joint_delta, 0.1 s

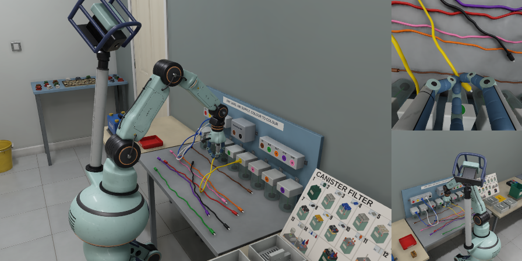R joints -4 21 104 0 46 -63, 458 42 113, 0 2 -100, 39 92 2, 0, tips 0 -2 145, 10 9 145, -6 3 142. Torso joints 215. Base. Camera -397 -1257 871, 46 81 -37, 87 -49 0

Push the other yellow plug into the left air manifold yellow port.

R472469465507567589555t500537464i458473450m537479457 B500500500
